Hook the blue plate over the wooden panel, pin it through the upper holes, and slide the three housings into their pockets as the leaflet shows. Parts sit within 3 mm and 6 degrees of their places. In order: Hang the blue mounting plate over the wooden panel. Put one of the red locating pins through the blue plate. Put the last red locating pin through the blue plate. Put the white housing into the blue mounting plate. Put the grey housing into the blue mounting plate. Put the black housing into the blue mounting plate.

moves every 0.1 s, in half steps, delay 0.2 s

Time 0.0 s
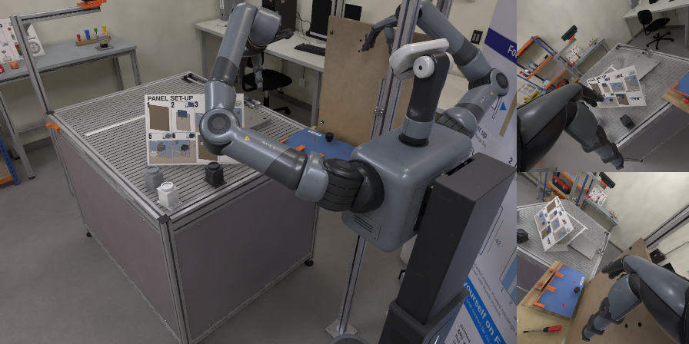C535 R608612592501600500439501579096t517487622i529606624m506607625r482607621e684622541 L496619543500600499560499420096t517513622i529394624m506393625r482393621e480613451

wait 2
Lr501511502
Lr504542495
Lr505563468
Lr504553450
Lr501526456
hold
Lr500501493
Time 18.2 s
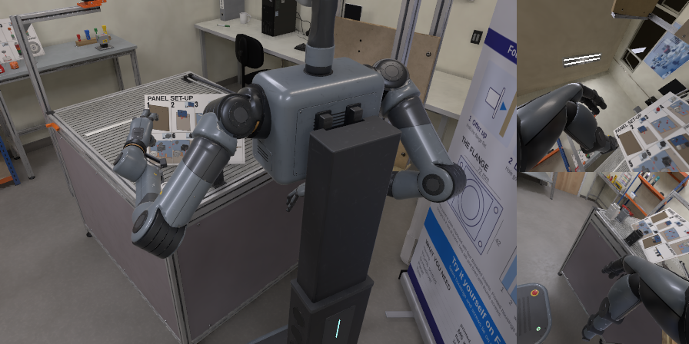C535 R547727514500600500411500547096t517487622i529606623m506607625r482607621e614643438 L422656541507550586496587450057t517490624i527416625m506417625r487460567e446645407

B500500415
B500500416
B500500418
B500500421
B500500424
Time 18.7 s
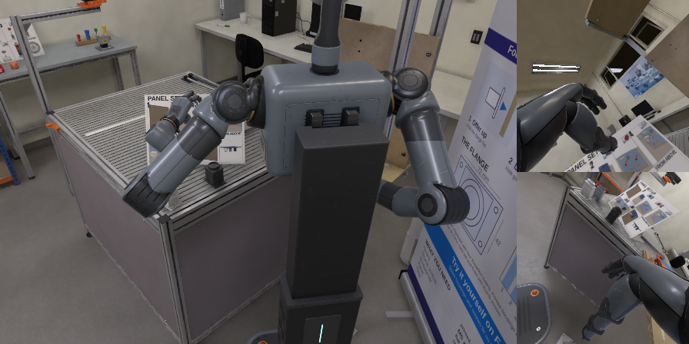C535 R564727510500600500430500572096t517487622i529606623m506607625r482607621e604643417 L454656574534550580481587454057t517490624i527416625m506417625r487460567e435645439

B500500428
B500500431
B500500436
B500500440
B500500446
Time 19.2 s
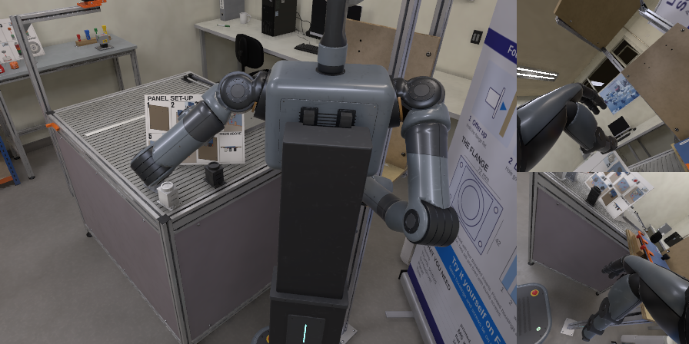C535 R577727502500600500451500587096t517487622i529606623m506607625r482607621e591643402 L487656593553550568470587461057t517490624i527416625m506417625r487460567e434645468

B500500451
B500500457
L497500499 B500500462
B500500468
B500500475
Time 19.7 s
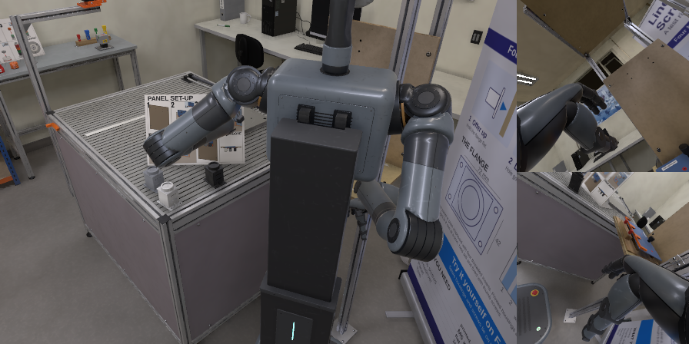C535 R584727496500600500468500595096t517487622i529606623m506607625r482607621e581643395 L512656601565550558463587467057t517490624i527416625m506417625r487460567e437644487

B500500481
R499500503 B500500487
L497500499 B500500493
hold
hold
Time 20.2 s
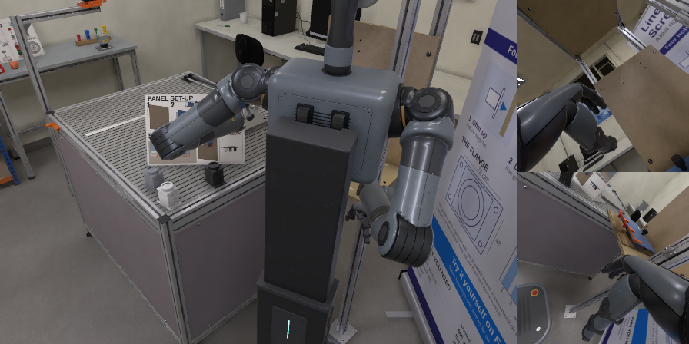C535 R586727493500600500474500597096t517487622i529606623m506607625r482607621e576643393 L521656602568550553461587469057t517490624i527416625m506417625r487460567e439644493

L503500501 B500500500
L512508508495496504500
L522516517490492506500
L539526528484488508500
L553536537479486512500
L565542546475484514500
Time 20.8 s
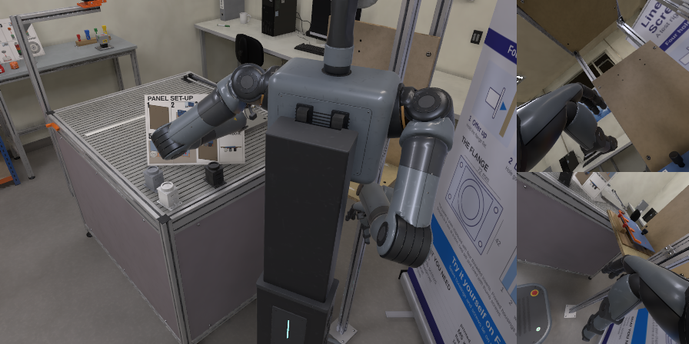C535 R586727493500600500474500597096t517487622i529606623m506607625r482607621e576643393 L524659605565554553460584463057t517490624i527416625m506417625r487460567e441647497

L573546551472484515500
L580546551467486515500
L583546549465490516500
L588544545467494515500
L589540543467498515500
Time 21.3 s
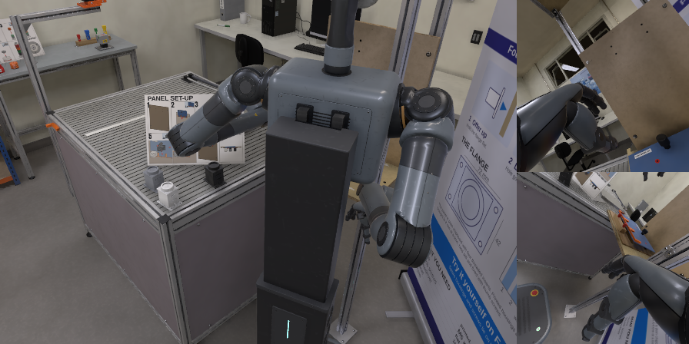C535 R586727493500600500474500597096t517487622i529606623m506607625r482607621e576643393 L543671617551574543457566438057t517490624i527416625m506417625r487460567e451652518

L591538536465502514500
L592536527465504516500
L590538517467508515500
L583542511467510515500
L568554510467512515500
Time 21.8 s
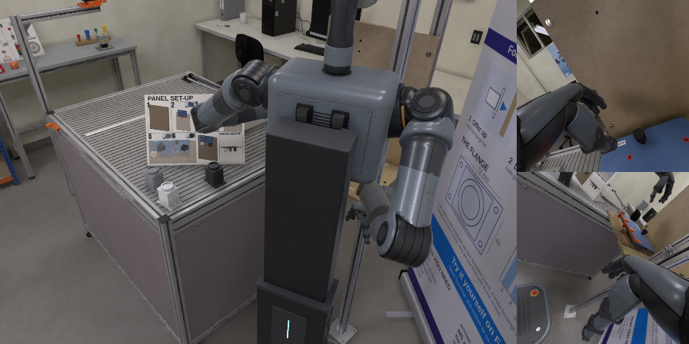C535 R586727493500600500474500597096t517487622i529606623m506607625r482607621e576643393 L567683625540590517449537422057t517490624i527416625m506417625r487460567e466646546

L552564512469516514500
L533566513473516515500
L518560514479514512500
L509544512484512508500
L505528507490508506500
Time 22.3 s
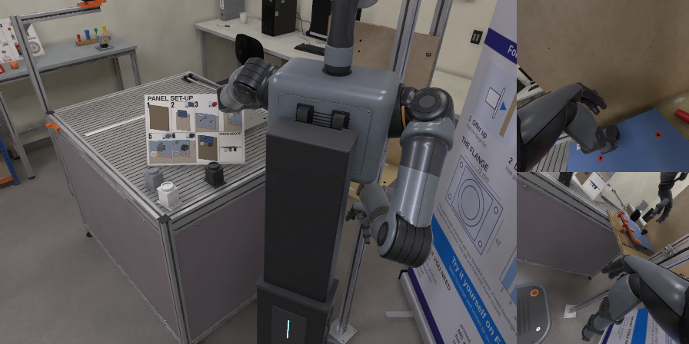C535 R586727493500600500474500597096t517487622i529606623m506607625r482607621e576643393 L582700627527595486435508424057t517490624i527416625m506417625r487460567e485639560

L501514502
L499504498
hold
L500498500500500500500
hold
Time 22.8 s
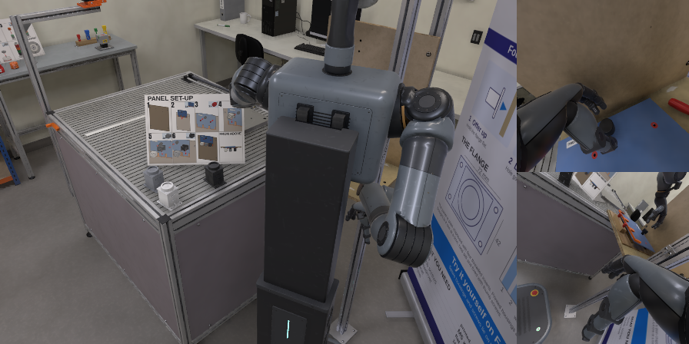C535 R586727493500600500474500597096t517487622i529606623m506607625r482607621e576643393 L582705628523595479432500427057t517490624i527416625m506417625r487460567e490638562

hold
hold
hold
L504512505t500497500i500503500m500503500
L507526512t500496500i500502500m500502500r500500499
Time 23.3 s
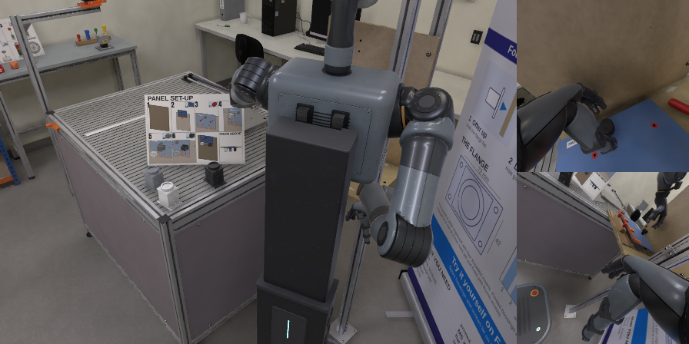C535 R586727493500600500474500597096t517487622i529606623m506607625r482607621e576643393 L582705628523595479432500427057t517490624i527416625m506417625r487460567e490638562

L509534513t500486499i500506500m500507499r500500497
L509536512t500498500i500501500m500502500r500500499
L507536506t500502500m500499500r500500501
L501532502500500500500m500498500
L497528499r500500501
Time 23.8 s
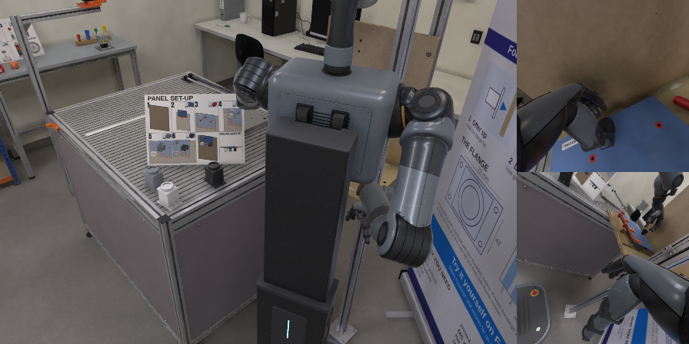C535 R586727493500600500474500597096t517487622i529606623m506607625r482607621e576643393 L584713631523595479431500427045t517482624i527420625m506421624r487460565e498640562

L499524498
L500514500
hold
hold
hold
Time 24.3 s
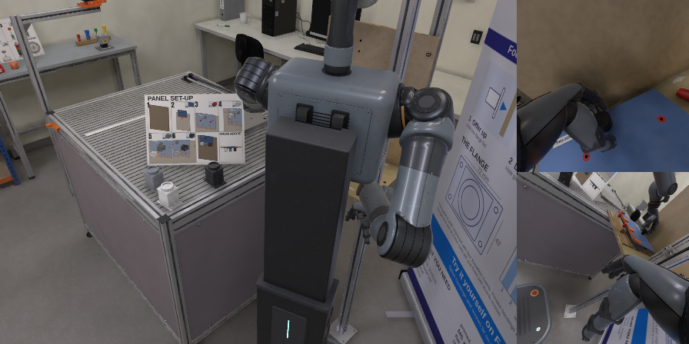C535 R586727493500600500474500597096t517487622i529606623m506607625r482607621e576643393 L584719631523595479431500427051t517487624i527419625m506420624r487460567e501642561

Lt500497500i500503500m500502500
Lt500495500i500505500m500504500
Lt500495500m500504500
Lt500495500i500505500m500504500
Lt500496500i500505500m500504501
Lt500496500i500505500m500504501
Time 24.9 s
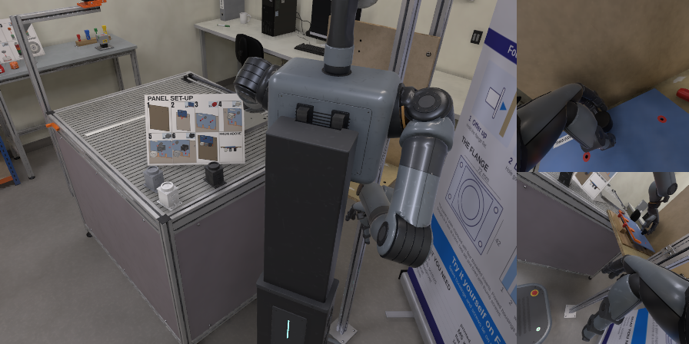C535 R586727493500600500474500597096t517487622i529606623m506607625r482607621e576643393 L584718631523595479431500427042t517483624i526424625m506424624r487460567e501642561

Lt500496500i499505500m500505500
Lt500496500i499505500m500501500
Lt500496500i500501500
Lt500496500
Lt500495500
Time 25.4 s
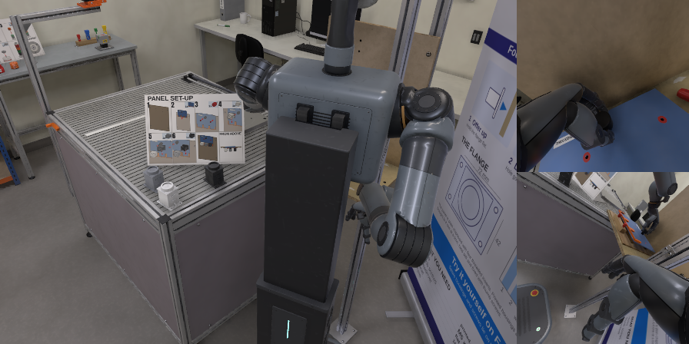C535 R586727493500600500474500597096t517487622i529606623m506607625r482607621e576643393 L585718631523595479431500427032t517477624i526430625m506427625r487460567e501642561

Lt500492498i499507498m500506498r500500499
Lt501484495i499513497m500511496r500500497
Lt502477492i499516496m500514495
Lt503476492i499516496m500514495r500500497
L497488497505500496500t503474491m500514496r500500497
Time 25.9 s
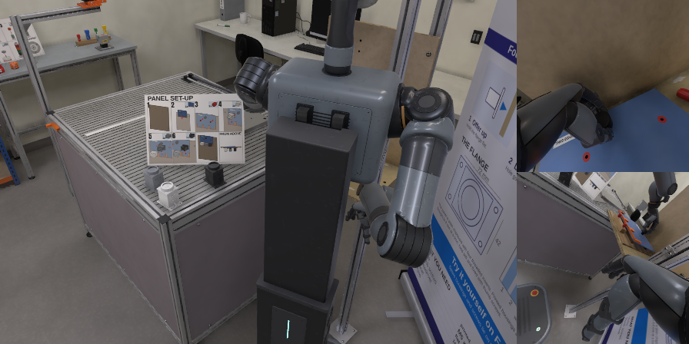C535 R586727493500600500474500597096t517487622i529606623m506607625r482607621e576643393 L585718631523595479431500427028t517474623i526431625m506428624r487460565e501642561

L494476496510500492500t503473491i499516496r500500497
L493464494511500489500t503470489i499517495m500515495r500500497
L493460494512500487500t504469488m500516494r500500497
L493462492512500487500
L493458492513502489500m500515495r500499497e456498491
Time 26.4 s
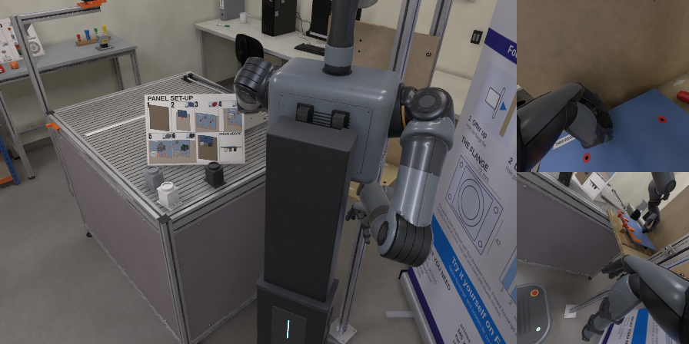C535 R586727493500600500474500597096t517487622i529606623m506607625r482607621e576644393 L584714630528595485432509427027t517474624i525432625m506429624r487460561e492643559

L495458491513502489500e458498491
L494460490512500487500e461504487
L491460487512500487500t505467487m500514495r500499499
L492446486514502486500
L496424478519504482500
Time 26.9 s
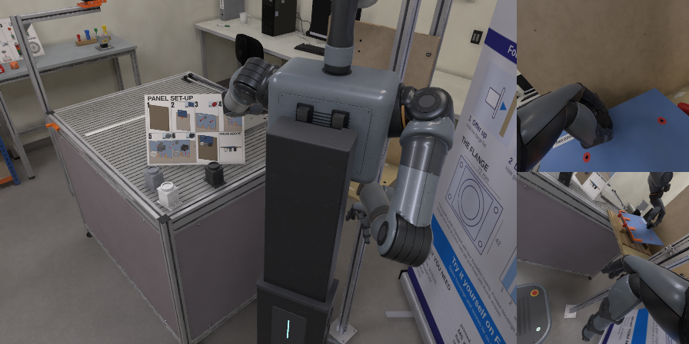C535 R586727494500600500474500597096t517487622i529606623m506607625r482607621e576644393 L582705628540592496434526429027t516475624i525434624m506430624r487459557e480645555

L498404473522504479500
L504392471523504476500
L506390472523504476500
L508392471525504475500
L511392472525502475500t507465486i499513496r500499500
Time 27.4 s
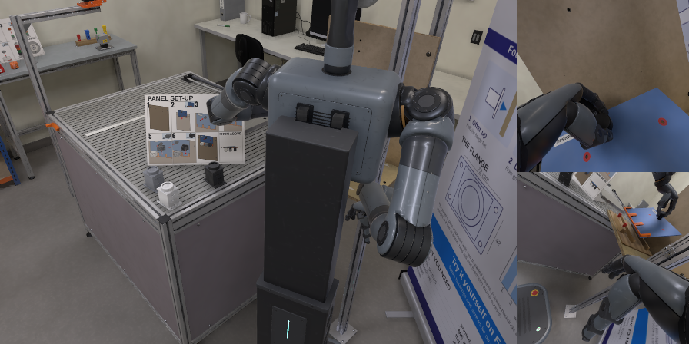C535 R586727493500600500474500597096t517487622i529606623m506607625r482607621e576644393 L582682624557581513440552439027t515476624i525434624m506430624r487458557e470649546

L513392472525502475500
L513392473525502475500
L515394473525502475500
L518394474524500474500
L519394476524500474500
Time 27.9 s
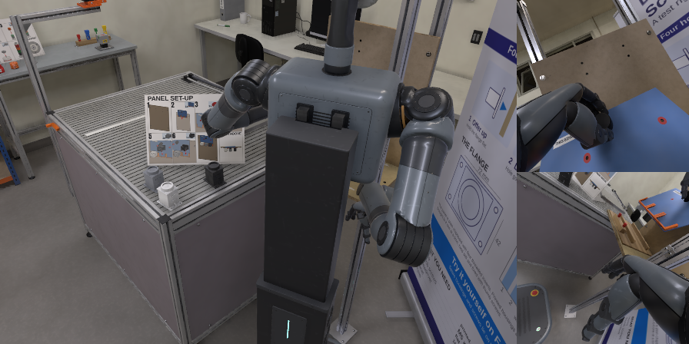C535 R586727493500600500474500597096t517487622i529606623m506607625r482607621e576644393 L585653618574561529454577455027t517476624i525434624m506431624r486457557e470656538

L519392478526500473500
L522394479527500475500t505466487m500512496
L526394479527498475500
L530394484526498473500
L536400488526498473500
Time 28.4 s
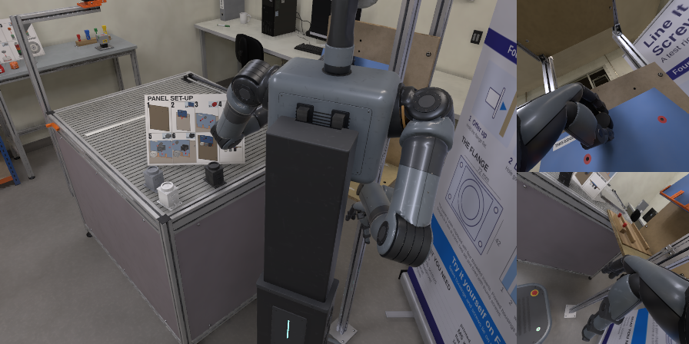C535 R586727493500600500474500597096t517487622i529606623m506607625r482607621e576643393 L591624613585533541475594476027t517476624i525434624m506431624r486457557e482663535

L540410499525496475500
L542426508522496479500
L535448512518498485500
L525470514513498489500
L512486508
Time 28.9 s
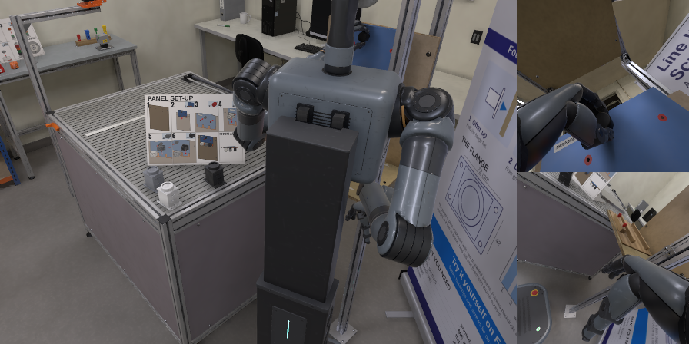C535 R586727493500600500474500597096t517487622i529606623m506607625r482607621e576643393 L601601613588505548496600496027t518475624i525433624m506431624r486457557e500663539

hold
hold
hold
L499494496501500497500
hold
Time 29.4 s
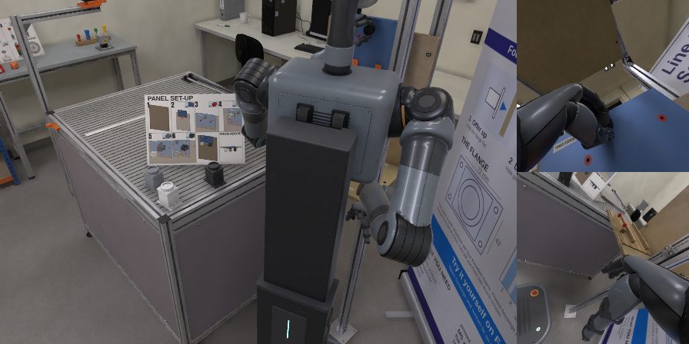C535 R586727493500600500474500597096t517487622i529606623m506607625r482607621e576643393 L603599615587501548499600500026t518475624i525433624m506431624r486457557e503662540

hold
L499496496t502467487
hold
L499496496504500499500
L499496496
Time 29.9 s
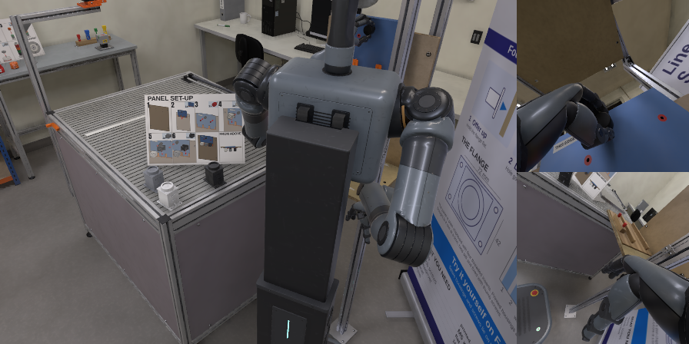C535 R586727494500600500474500597096t517487622i529606623m506607625r482607621e576643393 L603598615587500548500600500027t518475624i525433624m506431624r486457557e503662540

hold
hold
hold
L498494494
hold
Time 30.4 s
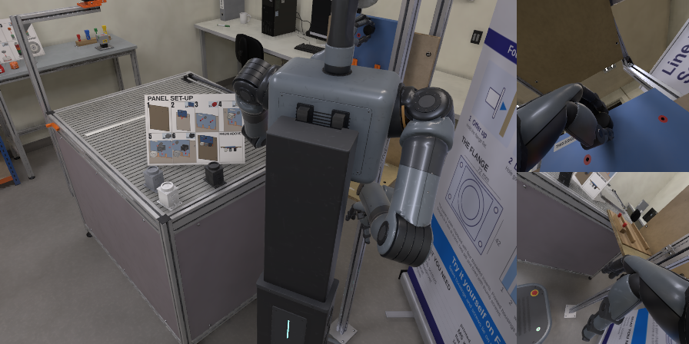C535 R586727493500600500474500597096t517487622i529606623m506607625r482607621e576643393 L603599615587500548500600500027t517475623i525433624m506431624r486457557e503662540

L498494494
hold
hold
L506496510501498497500
L516498524503496497500
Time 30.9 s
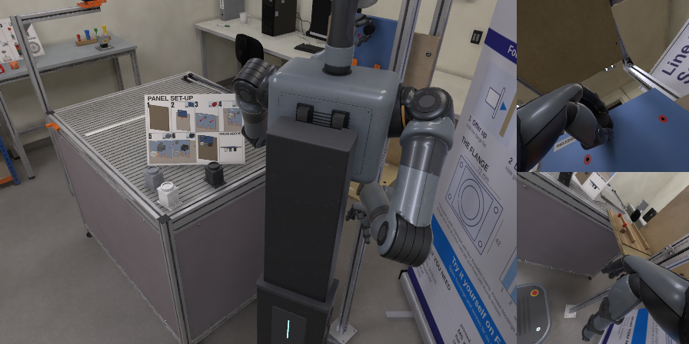C535 R586727493500600500474500597096t517487622i529606623m506607625r482607621e576643393 L603598615587500549500600500027t517475623i525433624m506431624r486457557e503662540

L522498528
L520500524504498499500
L511506513
L503514501
L499520498
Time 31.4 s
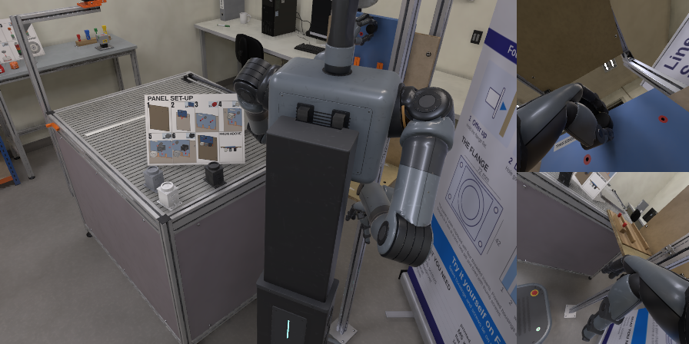C535 R587727494500600500474500597096t517487622i529606623m506607625r482607621e576643393 L608599621586498550501600502026t517475623i525433624m506431624r486457557e507660543

L499522498
L499522498
L499520498
L499510496
L499502496
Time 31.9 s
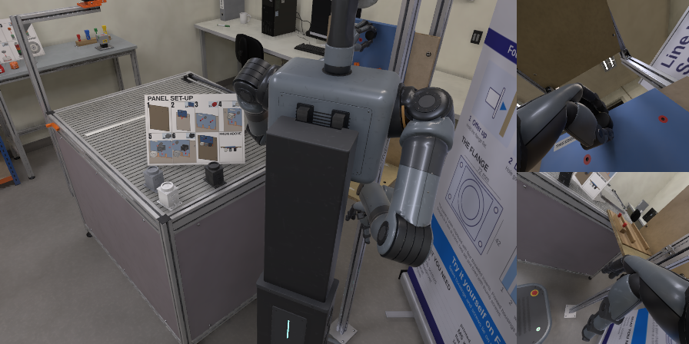C535 R586727493500600500474500597096t517487622i529606623m506607625r482607621e576643393 L608606621586498550501600502026t517475623i525433624m506431625r486457557e506661541

hold
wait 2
L499496498
L499492498
L499488498
L498486501
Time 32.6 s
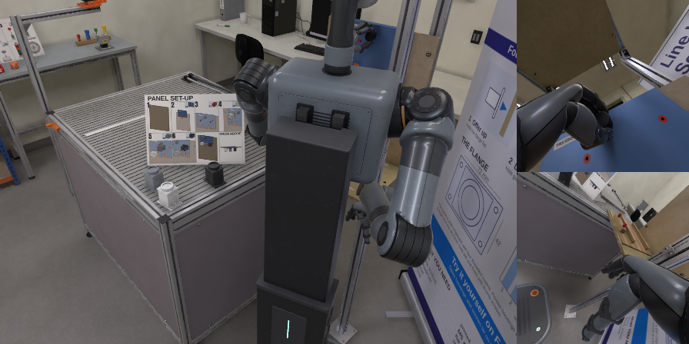C535 R586727493500600500474500597096t517487622i529606623m506607625r482607621e576644393 L608606621586498550501600502027t517474623i525432625m506430625r486457557e506661541

L497486499
hold
L499496498
L499502498
L499506498
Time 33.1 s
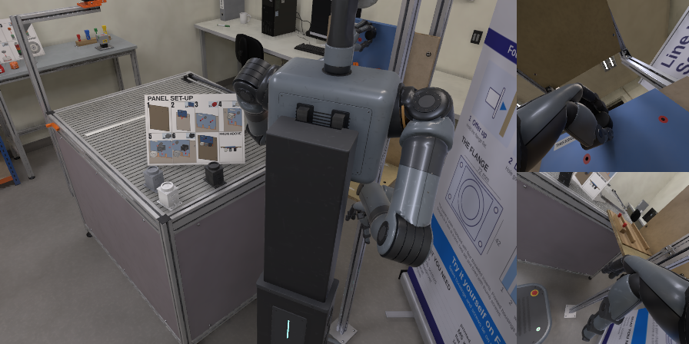C535 R586727493500600500474500597096t517487622i529606623m506607625r482607621e576643393 L607605621586498550501600502026t517474623i525432625m506430625r486457557e506661542

L499506498
hold
hold
hold
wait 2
L501504497t501483496i500508498m500507498
